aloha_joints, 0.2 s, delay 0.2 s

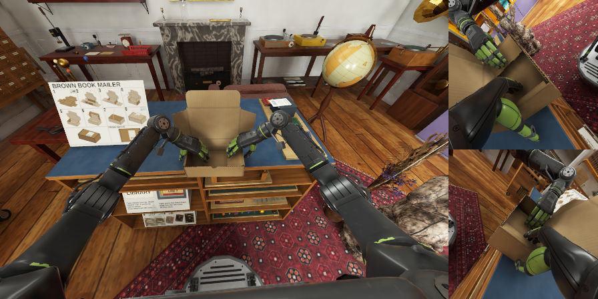R joints 48 26 -36 75 82 -83 -62, 532 -115 883, 5 12 -99, 3 99 12, 62, tips 15 30 125, 21 107 124, 4 107 125, -12 105 122, -28 88 109. L joints 52 21 -42 70 74 -84 -66, 544 105 859, 9 5 -99, 7 100 6, 96, tips 15 12 123, 21 -106 124, 4 -106 125, -13 -107 121, -28 -104 102. Torso joints 419. Base. Head -4 47. Camera 100 -5 1392, 68 -5 -73, -7 -100 0
[0.910, 0.371, -0.725, 1.225, 1.290, -1.472, -1.150, 1.00, 0.015, 0.012, 0.123, 0.021, -0.106, 0.124, 0.004, -0.106, 0.125, -0.013, -0.107, 0.121, -0.028, -0.104, 0.102, 0.844, 0.453, -0.625, 1.310, 1.435, -1.441, -1.084, 0.64, 0.015, 0.030, 0.125, 0.021, 0.107, 0.124, 0.004, 0.107, 0.125, -0.012, 0.105, 0.122, -0.028, 0.088, 0.109, 0.419, 0.000, 0.000, 0.000, -0.069, 0.819]

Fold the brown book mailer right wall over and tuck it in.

[0.912, 0.362, -0.752, 1.207, 1.258, -1.475, -1.141, 1.00, 0.015, 0.013, 0.123, 0.021, -0.105, 0.124, 0.004, -0.104, 0.127, -0.013, -0.107, 0.121, -0.028, -0.104, 0.102, 0.845, 0.450, -0.628, 1.301, 1.432, -1.440, -1.087, 0.61, 0.015, 0.031, 0.125, 0.021, 0.105, 0.125, 0.004, 0.105, 0.125, -0.012, 0.105, 0.122, -0.028, 0.094, 0.107, 0.418, 0.000, 0.000, 0.001, -0.068, 0.819]
